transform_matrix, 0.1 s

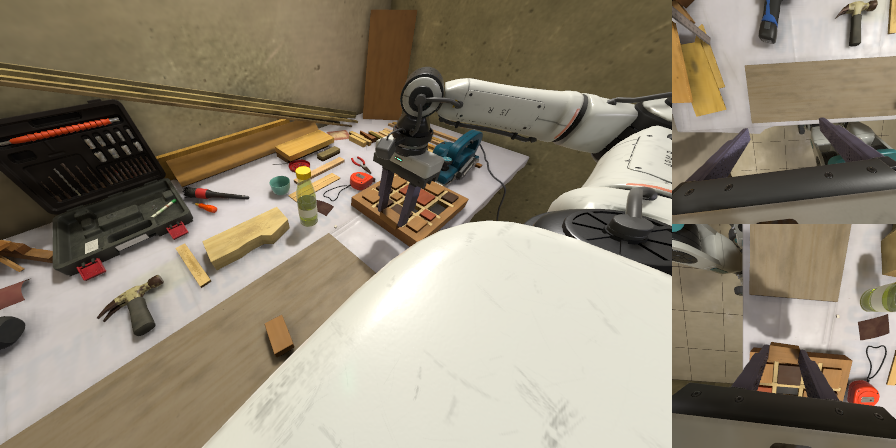R 297 -442 96, 0 1 -100, 99 -16 0, 54. L 329 331 225, 0 0 -100, 0 -100 0, 128. Base. Camera 125 -59 461, 48 -51 -71, -73 -68 0
right matrix: 0.158 0.987 -0.002 0.297 0.987 -0.158 0.005 -0.442 0.005 -0.003 -1.000 0.096; gripper: 0.054
left matrix: 1.000 -0.002 0.005 0.329 -0.002 -1.000 -0.004 0.331 0.005 0.004 -1.000 0.225; gripper: 0.128
base: 0.000 0.000 0.000

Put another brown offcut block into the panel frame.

right matrix: 0.132 0.991 0.001 0.299 0.991 -0.132 0.003 -0.493 0.003 0.001 -1.000 0.096; gripper: 0.044
left matrix: 1.000 -0.002 0.005 0.329 -0.002 -1.000 -0.003 0.331 0.005 0.003 -1.000 0.225
